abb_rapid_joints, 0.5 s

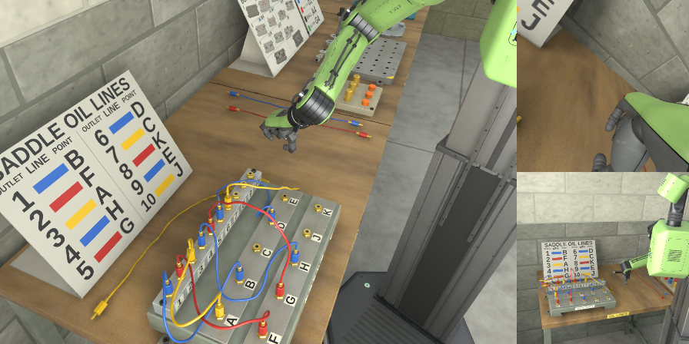R joints -37 44 116 -97 106, 182 -457 46, -20 -7 -98, 3 -100 7, 23, tips 17 21 107, 16 73 108, 7 43 75, -10 40 66. Torso joints 869. Base. Camera 857 109 706, -55 -52 -65, -70 71 3
MoveAbsJ [-36.5,43.9,115.5,-96.7,106.2], vmax, fine, tool0;
g_MoveTo 22.7;
Set_thumb [16.5,20.6,106.5];
Set_index [16.4,73.5,108.1];
Set_middle [6.6,43.2,74.6];
Set_ring [-9.9,40.3,66.2];
Set_torso [868.5];
Set_base [0.0,0.0,0.0];

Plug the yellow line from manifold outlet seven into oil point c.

MoveAbsJ [-36.4,44.0,115.6,-96.8,106.2], vmax, fine, tool0;
g_MoveTo 22.3;
Set_thumb [16.2,20.8,106.5];
Set_index [16.1,73.5,108.0];
Set_middle [6.6,43.2,74.7];
Set_ring [-10.0,40.7,66.7];
Set_base [0.0,0.0,10.8];
